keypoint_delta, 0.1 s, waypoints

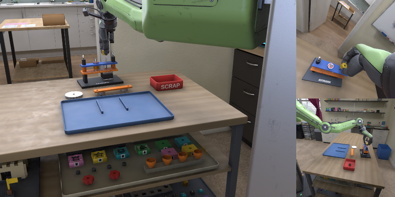R -171 253 1202, 0 100 0, -19 0 98, 11, tips 14 33 124, 25 61 126, 6 58 125, -10 43 56. Base. Camera 1245, 0 36 93, 100 1 0

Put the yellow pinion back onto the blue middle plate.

R501506500496500511500500489t504512497i497489496m500498499r500500500 B500500500
